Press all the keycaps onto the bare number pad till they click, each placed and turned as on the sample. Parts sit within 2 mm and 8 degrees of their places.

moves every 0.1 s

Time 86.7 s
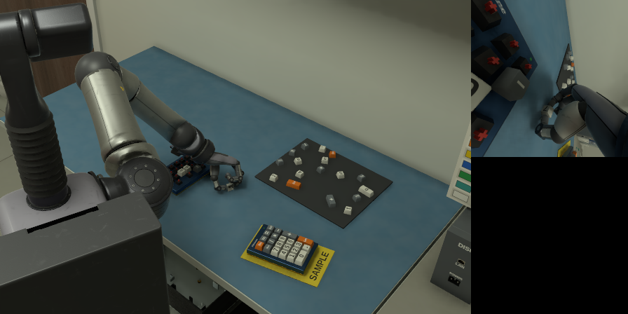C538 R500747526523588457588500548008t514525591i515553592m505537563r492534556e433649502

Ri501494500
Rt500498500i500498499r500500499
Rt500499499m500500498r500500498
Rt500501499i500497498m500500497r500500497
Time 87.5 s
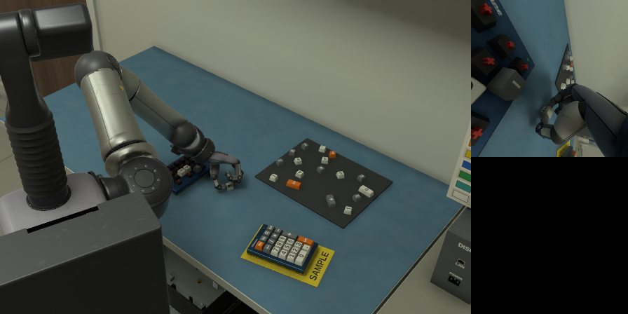C538 R500746526523588458588500548007t515525591i515551592m505537559r492534552e433648502

R500492499513500507500
R500494499518499509500
R500497498521499511500
R500497498523499512500
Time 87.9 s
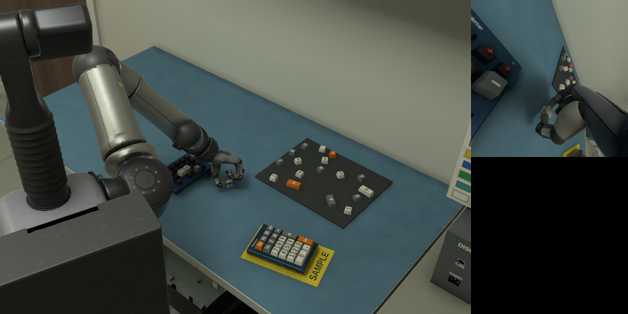C538 R500744526515595473587500549007t515525590i515551592m505537558r492535552e433644500

R500498498523499513500
R500498498524499513500
R500499498524499513500
R500499498524499513500e511502506
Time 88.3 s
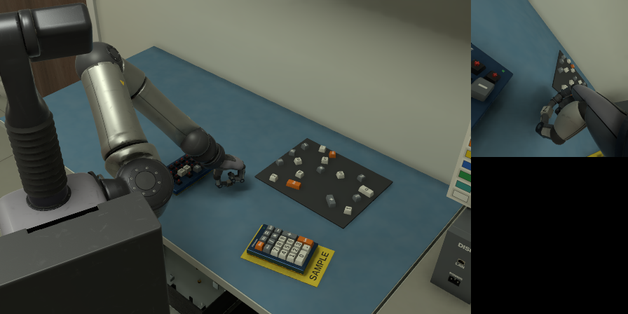C538 R500744526501600498587500550006t515525590i515551592m505537558r492535552e435643500

R500499498523499513500
R500499498523499513500
R500499498523499513500
R500500498523499513500
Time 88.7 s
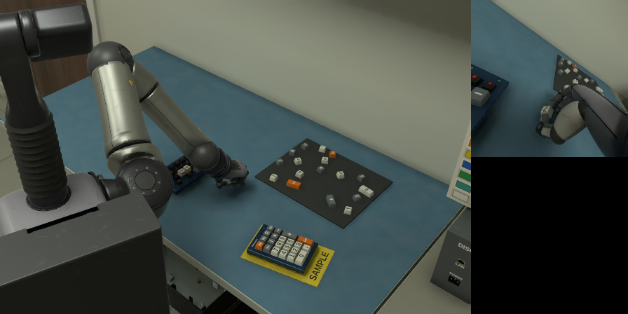C538 R500744527487597522586500551006t515525590i515551592m505537558r492535552e441644503

R500500498523499513500
R500501498524499513500e538514514
R500501499524499513500
R500501499523499513500
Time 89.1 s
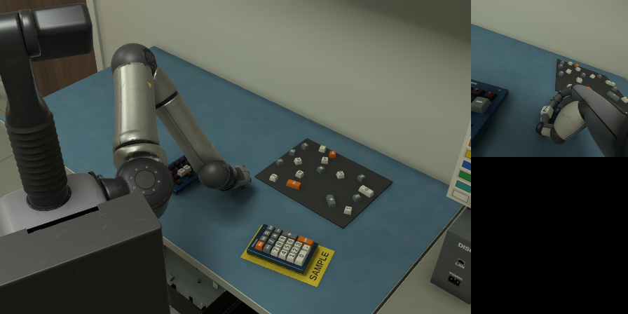C538 R499744527473586544586500552006t515525590i515551592m505537558r492535552e452647507

R500503499520499512500
R500506499516500509500
R500507499510500506500
R499506499
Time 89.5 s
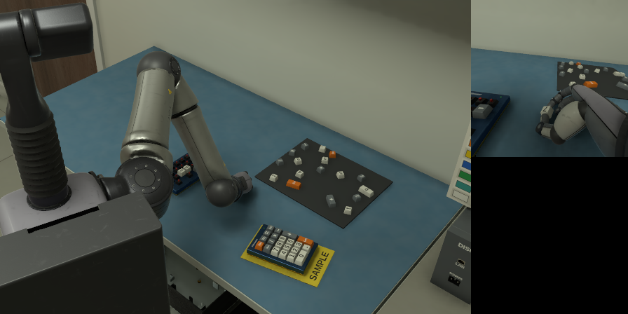C538 R499745528464572559585500552006t515525590i515551592m505537558r492535552e463653509

R499504499
hold
hold
hold
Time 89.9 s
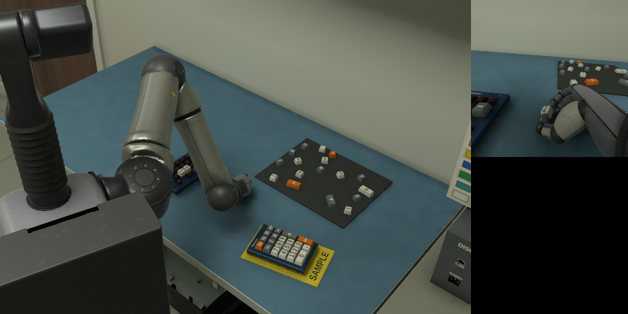C538 R499746528463571560585500552006t515525590i515551592m505537558r492535552e465655510

hold
Rt500501500i501499499
Rt500501500i500499500
Rt500498500i500501500
Rt500496501i500503500
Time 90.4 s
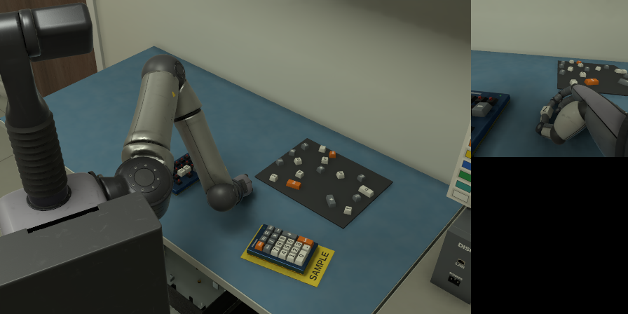C538 R499746528463571560585500552007t515525590i515551592m505537558r492535552e465655510

Rt499495500i499504499
Rt499493500i499509499m500500501r500500501
Rt499497500m500500503r500500502
Rr500499503
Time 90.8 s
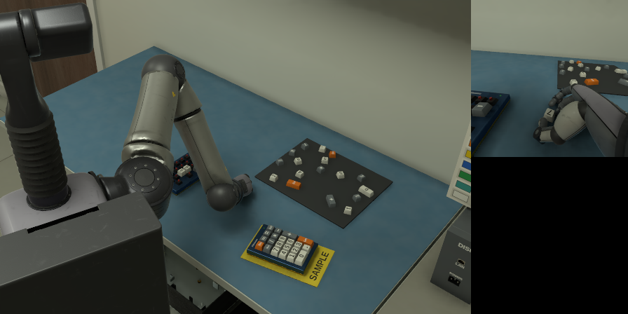C538 R499746528463571560585500552018t514518591i514559591m505537559r492535553e465655510

Rm500500503r500499504
hold
Rr499500503
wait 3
R500496500r500500499
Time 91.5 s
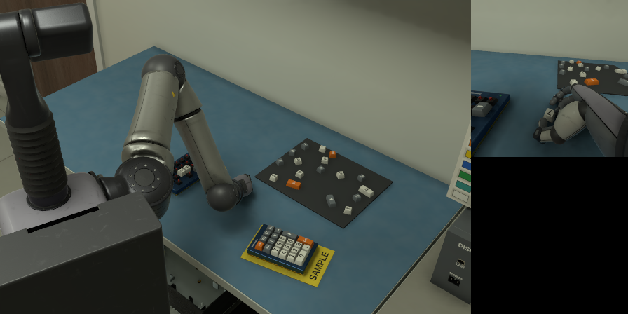C538 R499746528463571560585500552018t514518591i514561591m505537562r491534557e465655510

R500491500
R500485499499500499500t501505499i501495500r501500498
R500481498496500497500
R500482497492500495500i500495500e474480494
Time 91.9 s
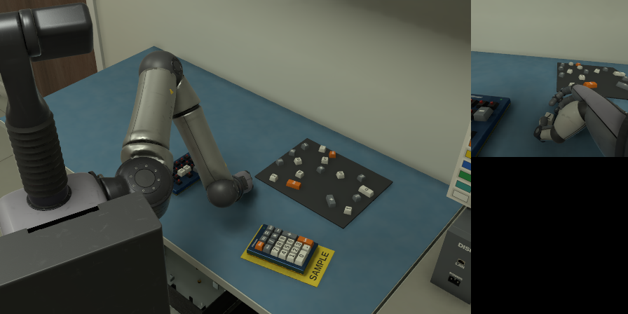C538 R499743528464572559585500552013t514522590i515558591m505537562r492534556e463651509

R501487496487500492500t500502500i500497500
R502492495483500490500
R502495495481500488500t500501500
R503496495480500488500t500499500i500498500m500500499r500500499
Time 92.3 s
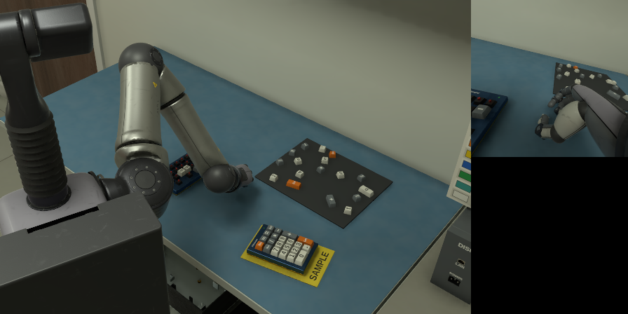C538 R500740526471583547585500552010t514524590i515555591m505537562r492534555e453646506

R502497495480500488500t500501500i500499500m500500501r499500500
R502498494480500488500i500498500m500500499
R502498494480500488500i500501500m500500501r500500501
R503498495480500487500i500501500
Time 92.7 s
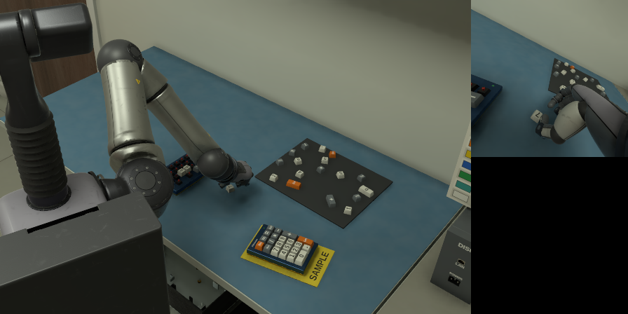C538 R501740524483594528585500552008t514524590i515554591m505537562r491534555e444643503

R503498495479500487500i500501500
R502498495481500488500
R501498495483500490500
R501498497488500493500
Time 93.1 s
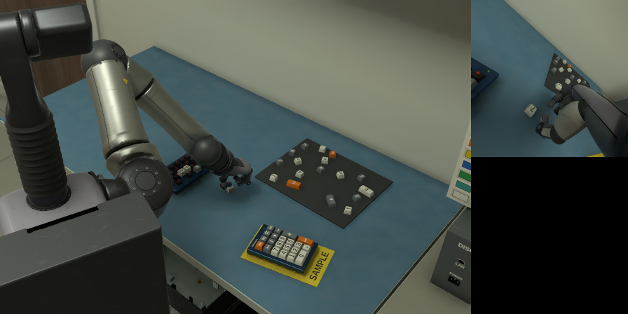C538 R503740522495600508585500552008t514525590i515555592m505537563r492534556e437642500

R501499498492500495500
R500500499495500497500
R500500499
hold
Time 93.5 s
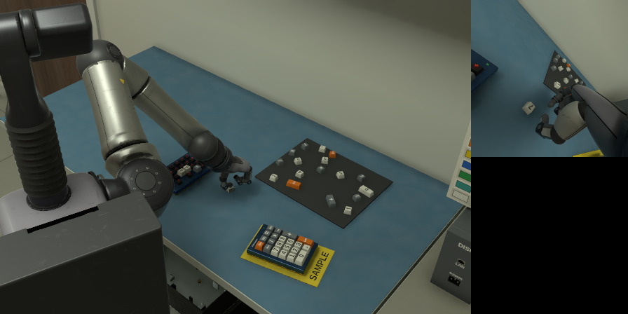C538 R503740521500600500585500552008t514525590i515555592m505537563r492534556e436641499

hold
hold
R499500499500496500500
R499500500500492500500e497506502
R499500501500485500500
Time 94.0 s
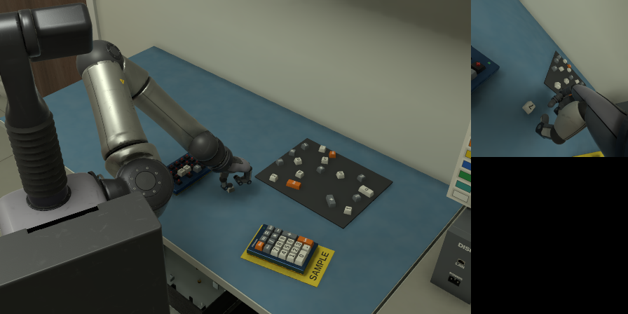C538 R503741521500600500584500555008t514525590i515555592m505537563r492534556e435642500

R499499502500480500500
R498499502500476500500
R498499502500475500500
R498499502501474500500
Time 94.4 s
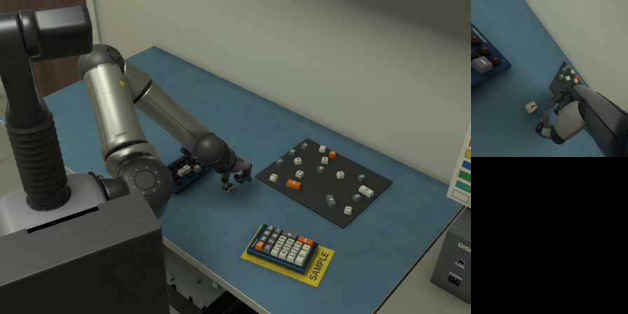C538 R503741522500600499569500572008t514525590i515555592m505537563r492534556e436645501

R498499502501474500500
R499499502500474500500e510511509
R499499503500475500500
R499499503500475500500
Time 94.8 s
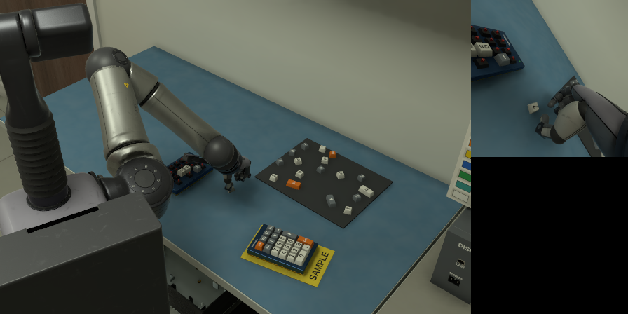C538 R503740523500600500546500589008t514525590i515555592m505537563r492534556e439648504

R498500503500474500500
R499499503500474501500
R499499502500474501500
R499499502501474501500
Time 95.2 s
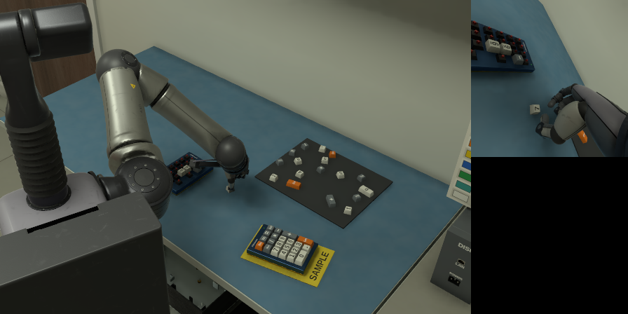C538 R502740524500600499520501598008t514525590i515555592m505537563r492534556e443650506

R498499502501474500500e514511507
R498499503501475500500
R498499503500475500500
R499499503500475500500
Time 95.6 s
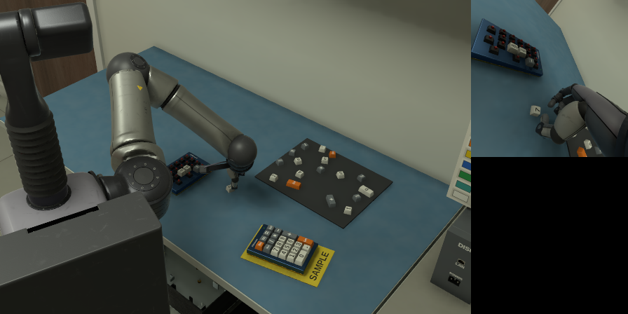C538 R502740525500600500493500600008t514525590i515555592m505537563r492534556e448653508

R499499502500474500500
R499500502500474500500
R498500502500475500500
R499501502500478500500
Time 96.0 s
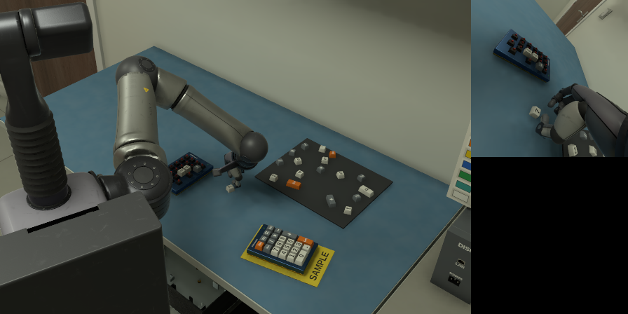C538 R502741526500600500465500594008t514525590i515555592m505537563r492534556e452656510

R499502502500482500500
R499504501500487500500
R499504500500491500500
R499504500
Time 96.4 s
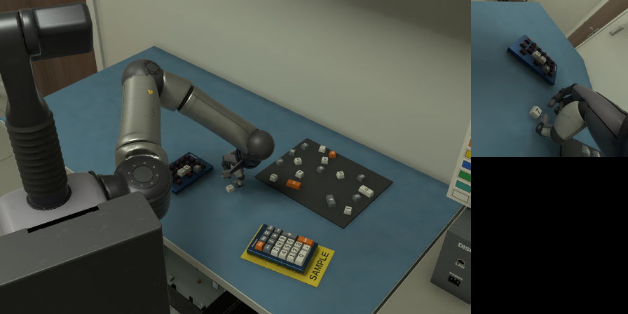C538 R502742527500600500450500587008t514525590i515555592m505537563r492534556e454658510

hold
hold
hold
hold
R497505498
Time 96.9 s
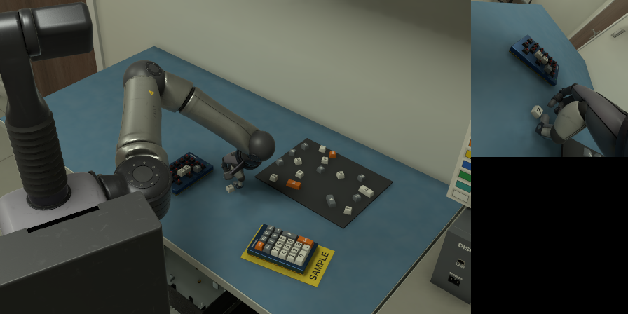C538 R502742527500600500448500586008t514525590i515555592m505537563r492534556e454659511

R495510497
R495513496
R496512497
R498508498
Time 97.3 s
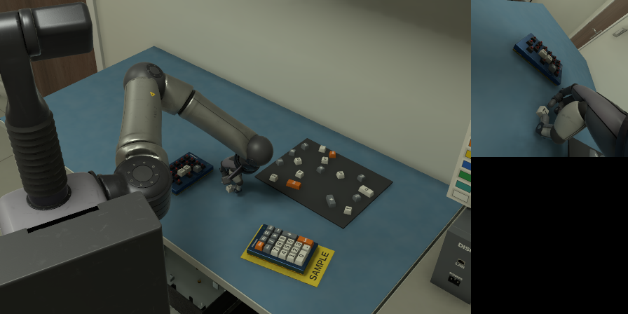C538 R500746526500600500448500586008t514525590i515555592m505537563r492534556e455660511

hold
hold
Rt500503500i500496500
Rt500504500i500495500
